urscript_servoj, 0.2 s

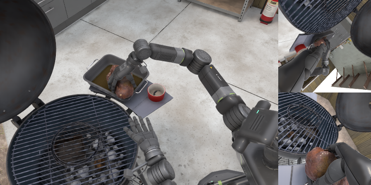R joints 142 80 -98 83 95 -78 2, 558 -519 92, -4 5 -100, 100 5 -4, 93, tips 16 -7 124, 21 99 125, 4 103 125, -12 104 122, -27 93 108. L joints 121 11 -89 92 135 -1 145, 546 -243 243, 11 -78 62, -8 61 79, 29, tips 55 -104 74, 26 -141 100, 4 -154 102, -17 -145 98, -40 -121 87. Torso joints 74. Camera 627 254 971, -12 -63 -77, -98 18 0
servoj([2.4814, 1.3923, -1.7154, 1.4459, 1.6537, -1.3587, 0.0271]) # right
rq_move(7) # right
set_thumb([0.016, -0.007, 0.124]) # right
set_index([0.021, 0.099, 0.125]) # right
set_middle([0.004, 0.103, 0.125]) # right
set_ring([-0.012, 0.104, 0.122]) # right
set_little([-0.027, 0.093, 0.108]) # right
servoj([2.1100, 0.2006, -1.5587, 1.6140, 2.3560, -0.0220, 2.5298]) # left
rq_move(178) # left
set_thumb([0.055, -0.104, 0.074]) # left
set_index([0.026, -0.141, 0.100]) # left
set_middle([0.004, -0.154, 0.102]) # left
set_ring([-0.017, -0.145, 0.098]) # left
set_little([-0.040, -0.121, 0.087]) # left
set_torso([0.074])

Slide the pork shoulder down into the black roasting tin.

servoj([2.4729, 1.3844, -1.6974, 1.3563, 1.6880, -1.3723, -0.0884]) # right
rq_move(46) # right
set_thumb([0.016, 0.026, 0.128]) # right
set_index([0.020, 0.076, 0.127]) # right
set_middle([0.004, 0.093, 0.126]) # right
set_ring([-0.012, 0.100, 0.123]) # right
set_little([-0.028, 0.096, 0.106]) # right
servoj([2.1072, 0.2007, -1.5583, 1.6149, 2.3553, -0.0217, 2.5291]) # left
set_thumb([0.056, -0.104, 0.074]) # left
set_index([0.027, -0.143, 0.097]) # left
set_ring([-0.017, -0.145, 0.097]) # left
set_little([-0.040, -0.121, 0.086]) # left
